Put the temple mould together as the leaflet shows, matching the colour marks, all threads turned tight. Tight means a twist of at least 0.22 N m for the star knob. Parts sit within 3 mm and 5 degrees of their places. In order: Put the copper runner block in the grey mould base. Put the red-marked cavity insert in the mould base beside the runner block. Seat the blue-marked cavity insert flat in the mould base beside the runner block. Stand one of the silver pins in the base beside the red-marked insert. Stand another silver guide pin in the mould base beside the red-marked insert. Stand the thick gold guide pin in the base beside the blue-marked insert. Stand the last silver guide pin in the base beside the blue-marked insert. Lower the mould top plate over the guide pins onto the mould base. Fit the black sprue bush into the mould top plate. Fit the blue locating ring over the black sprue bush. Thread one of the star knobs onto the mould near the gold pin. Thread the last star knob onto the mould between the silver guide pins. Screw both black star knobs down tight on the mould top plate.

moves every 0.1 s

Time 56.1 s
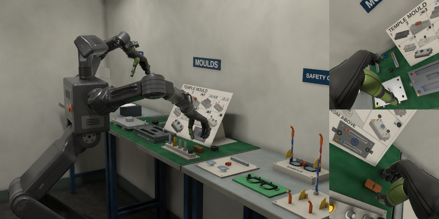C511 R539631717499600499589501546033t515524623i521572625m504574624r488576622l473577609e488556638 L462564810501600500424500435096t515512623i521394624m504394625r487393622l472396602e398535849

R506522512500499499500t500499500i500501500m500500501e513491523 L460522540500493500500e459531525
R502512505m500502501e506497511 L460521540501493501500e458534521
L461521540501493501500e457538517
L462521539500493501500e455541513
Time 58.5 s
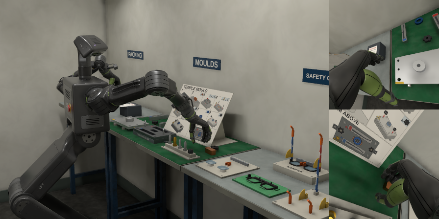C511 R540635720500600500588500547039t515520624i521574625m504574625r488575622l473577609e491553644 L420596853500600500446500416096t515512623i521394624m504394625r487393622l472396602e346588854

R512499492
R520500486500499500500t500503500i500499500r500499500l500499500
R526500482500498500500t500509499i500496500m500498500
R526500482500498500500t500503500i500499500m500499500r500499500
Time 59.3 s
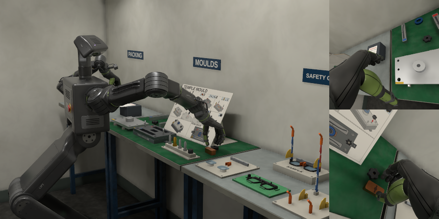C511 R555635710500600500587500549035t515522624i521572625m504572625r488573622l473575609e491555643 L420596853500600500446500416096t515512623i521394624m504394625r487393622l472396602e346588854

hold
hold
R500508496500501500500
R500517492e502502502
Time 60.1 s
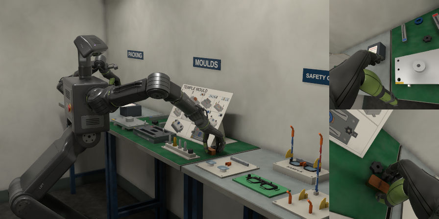C511 R555644707500600500588500548037t515521624i521573625m504573626r488573622l473575609e493556645 L420596853500600500446500416096t515512623i521394624m504394625r487393622l472396602e346588854

hold
Rt500506500i500495500m500493500r500494500l500494500
Rt500512500i500489500m500487500r500488500l500488500
Rt500512500i500489500r500488500l500488500
Rt500499500i500495500m500494499r500494500l500495500
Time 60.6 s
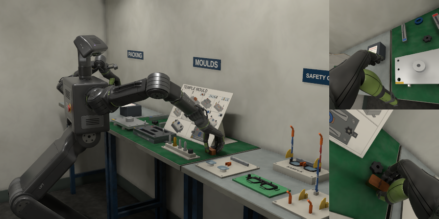C511 R555643707500600500588500548022t515527625i521564626m504564627r488562622l472564609e493556645 L420596853500600500446500416096t515512623i521394624m504394625r487393622l472396602e346588854

Rt500503499i500499500m500497499r500495500l500495500
Rt501511497i500497499m500496498
Rt501519495i500494498m500496498
Rt501520494i500492497m500495497
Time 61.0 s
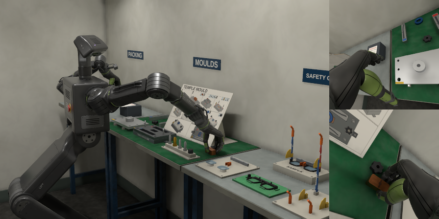C511 R555644707500600500588500548021t515528624i521564625m504564626r488559622l472560609e493556645 L420596853500600500446500416096t515512623i521394624m504394625r487393622l472396602e346588854

Ri499491497m500493497r500498500l500499500
Rt501518495
hold
hold
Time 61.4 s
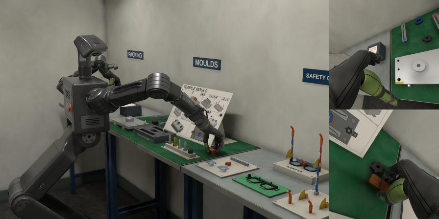C511 R555644707500600500588500548021t515528624i520564625m503564626r488557622l472560609e493556644 L420596853500600500446500416096t515512623i521394624m504394625r487393622l472396602e346588854

L500500499
L501501498498500499500
L503502495496500498500
L505504492493500497500
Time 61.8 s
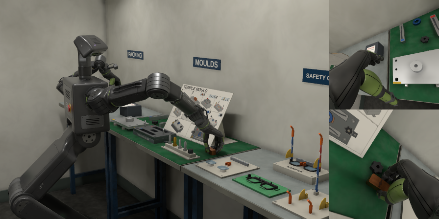C511 R555644707500600500588500548021t515528624i520564625m503564626r488557622l472560609e493556644 L422597852502600496446498416096t515512623i521394624m504394625r487393622l472396602e346588854

L507507489490501497500
L509508485487500496500
L511508481484499494500
L512508477481499493500
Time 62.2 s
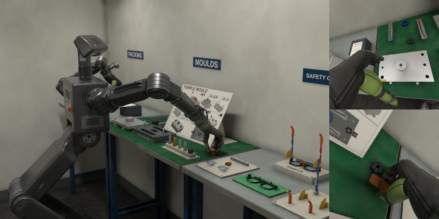C511 R555644707500600500588500548021t515528624i520564625m503564626r488557622l472560609e493556645 L426601844509596475445484418096t515512623i521394624m504394625r487393622l472396602e345589854

L513508474477498493500
L514506470473496493500
L514502468469494493500
L514497467465492494500
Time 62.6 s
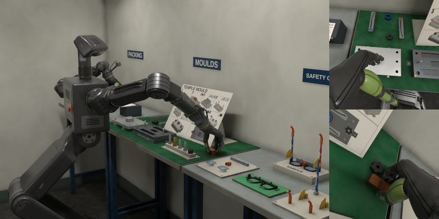C511 R555644707500600500588500548021t515528624i520564625m503564626r488557622l472560609e493556645 L433602829522575438447456428096t515512623i521394624m504394625r487393622l472396602e343591852

L515491467462489495500
L515485469458487496500
Rt500517495 L516479474454484497500
L517474483450482499500
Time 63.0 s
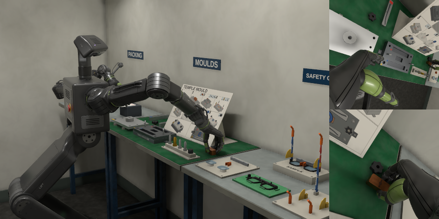C511 R555644707500600500588500548021t515528624i520564625m503564626r488557622l472560609e493556645 L441593816542521412456420460096t515512623i521394624m504394625r487393622l472396602e340593850

L518470493447480502500
L519468505444478505500
L520470519441476507500
L520474530440477508500
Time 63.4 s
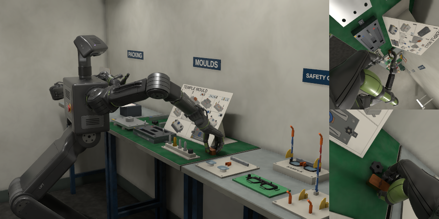C511 R555644707500600500588500548021t514528624i520564625m503564626r488557622l472560609e493556645 L451577821569457442465410525096t515512623i521394624m504394625r487393622l472396602e336594847

L518477533445479505500
L516481529454481502500
L514487526460482501500
L512495527462481503500
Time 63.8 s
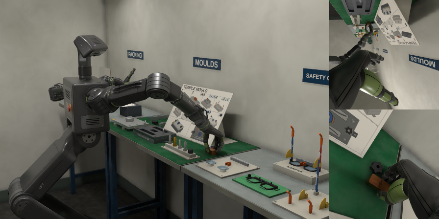C511 R555644707500600500588500548021t514528624i520564625m503564626r488557622l472560609e493556645 L459570837579439503453443568096t515512623i521394624m504394625r487393622l472396602e335596845

L509504529461481505500
L506509532459481507500
L504509535456482507500
L501508535453483505500
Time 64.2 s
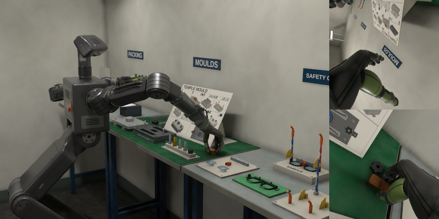C511 R555644707500600500588500548021t514528624i520564625m503564626r488557622l472560609e493556645 L461574854575468558436487576096t515512623i521394624m504394625r487393622l472396602e335597845

L497510531452483504500
L494515526452483503500
L491519521453483503500
L488519516455482502500
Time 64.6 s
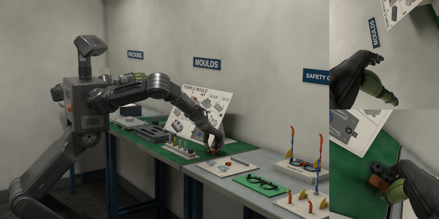C511 R555644707500600500588500548021t514528624i520564625m503564626r488557622l472560609e493556645 L457584865557523579419532549096t515512623i521394624m504394625r487393622l472396602e337597847

L485516513458481501500
L483512511461480501500
L482509507464480501500
L481507503467480500500
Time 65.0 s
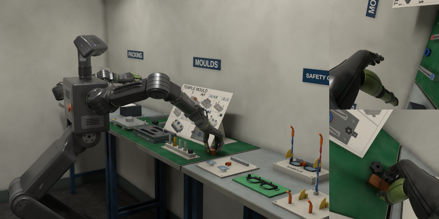C511 R555644707500600500588500548021t514528624i520564625m503564626r488557622l472560609e493556645 L449591869535567565412547499096t515512623i521394624m504394625r487393622l472396602e339595849

L480507499469481501500
L479506495472481501500
L479505493475482502500
L479504491477483503500
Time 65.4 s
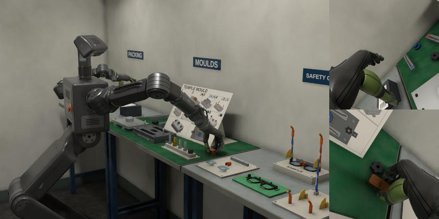C511 R555644707500600500588500548021t514528624i520564625m503564626r488557622l472560609e493556645 L439595865520590539418537456096t515512623i521394624m504394625r487393622l472396602e342593851

L480503489479483503500
L480502489482484504500
L480501489485485504500
L481499489487487504500
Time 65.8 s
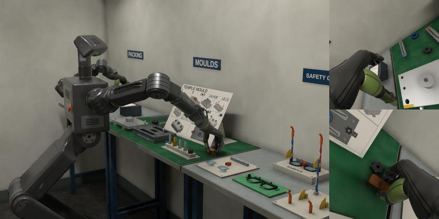C511 R555644707500600500588500548021t514528624i520564625m503564626r488557622l472560609e493556645 L430596859509598517430518431096t515512623i521394624m504394625r487393622l472396602e344590853

L483499490489489504500
L485499492491490504500
L486499492492491503500
L488499493494492503500
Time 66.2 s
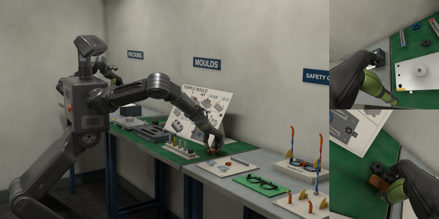C511 R555644707500600500588500548021t514528624i520564625m503564626r488557622l472560609e493556645 L423596855503600504441505419096t515512623i521394624m504394625r487393622l472396602e345589854

L491498495496494503500
L493498496497496502500
L495499497498497501500
hold
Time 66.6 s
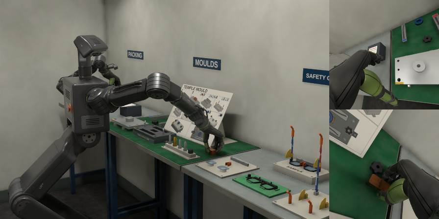C511 R555644707500600500588500548021t514528624i520564625m503564626r488557622l472560609e493556645 L420596853500600500446500416096t515512623i521394624m504394625r487393622l472396602e345588854

hold
hold
R500489500
R499477499
R497468499 L499499500
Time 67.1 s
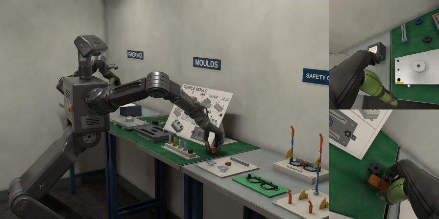C511 R555639707500600500588500548021t514528624i520564625m503564626r488557622l472560609e491554644 L421596853500600500446500416096t515512623i521394624m504394625r487393622l472396602e346588854

R494463499500499500500
R486463498
R477466496
R467472494
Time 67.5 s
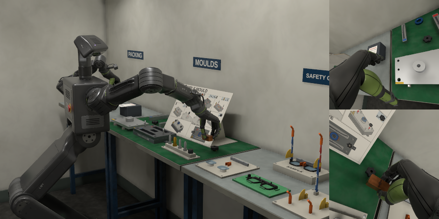C511 R549625706500600500587499549021t514528624i520564625m503564626r488557622l472560609e484550637 L421596853500600500446500416096t515512623i521394624m504394625r487393622l472396602e345588854

R461477493500499500500
R459480492
R459481493
R465483494499499501500
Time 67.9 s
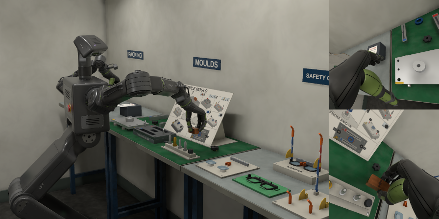C511 R534617704501600501587499550021t514528624i520564625m503564626r488557622l472560609e473553625 L420596853500600500446500416096t515512623i521394624m504394625r487393622l472396602e345588854

R474487496t499517495i500490497m501492497
R486493498
hold
hold
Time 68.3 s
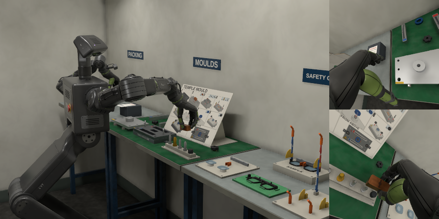C511 R524612702500600500586500550021t513528624i521564625m504564626r488557622l472560609e470555622 L420596853500600500446500416096t515512623i521394624m504394625r487393622l472396602e345588854

hold
hold
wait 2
R500498499t501517495
R501498497500501500500
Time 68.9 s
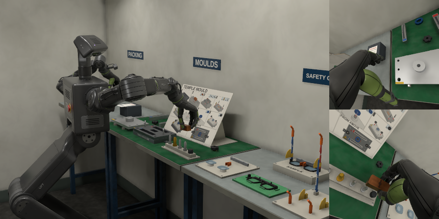C511 R524612702500600500586500550021t513528624i521564625m504564626r488557622l472560609e470555622 L420596853500600500446500416096t515512623i521394624m504394625r487393622l472396602e345588854

R501498496
R501497494500502500500
R502496493500503500500e495501496
R502496491500503500500e493499496
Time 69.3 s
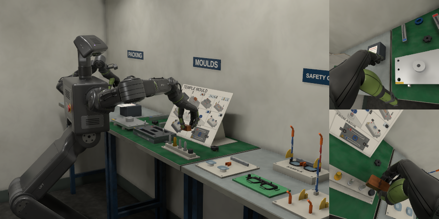C511 R525612700500600500588500548021t513528624i521564625m504564626r488557622l472560609e468557620 L420596853500600500446500416096t515512623i521394624m504394625r487393622l472396602e345588854

R502497490500503500500e493500496
R501497489500503500500e492500495
R502496487500504500500t502517495e492501495
R502497487500504500500e492504494
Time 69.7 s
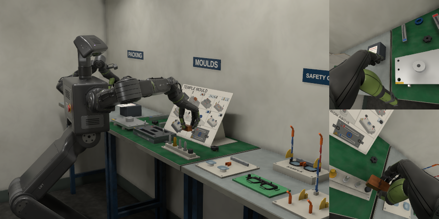C511 R525611696500600500590500544021t513528624i521564625m504564626r488557622l472560609e465557618 L420596853500600500446500416096t515512623i521394624m504394625r487393622l472396602e345588854

R501498486500504500500e492507494
R500498485500505500500e493516492
R500498487500505500500e498530492
R500500492e504542494
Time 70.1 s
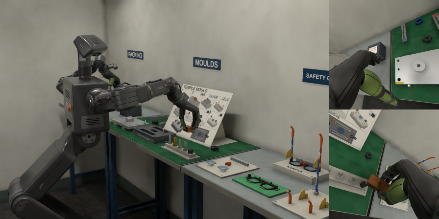C511 R526611689500600500593500537021t514528624i521564625m504564626r488557622l472560609e463566615 L420596853500600500446500416096t515512623i521394624m504394625r487393622l472396602e345588854

R500500496500501500500e506540497
R500499497500501500500e506526500
R499500499e505517501
R499499501e502508500
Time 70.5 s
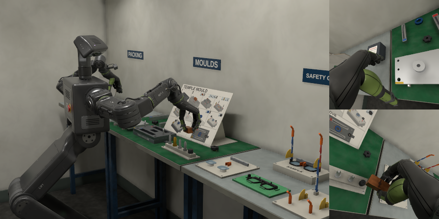C511 R526611688500600501593500536021t514528624i521564625m504564626r488557622l472560609e465579614 L420596853500600500446500416096t515512623i521394624m504394625r487393622l472396602e345588854

R499499501e500498500
Re499495499
R499500501
R499500502e502506501
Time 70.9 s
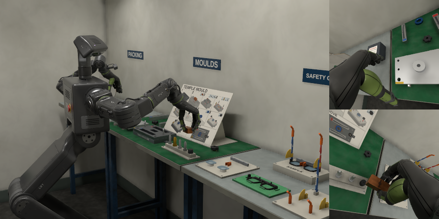C511 R526611688500600500593500536021t514528624i521564625m504564626r488557622l472560609e465579614 L420596853500600500446500416096t515512623i521394624m504394625r487393622l472396602e345588854

R499500504500499500500e503503502 Le499499500
R500499506500498500500e504500502 Le500500501
R499499508500498500500e505501503 Le500501501
R499498509500497500500e507503504 Le500501501
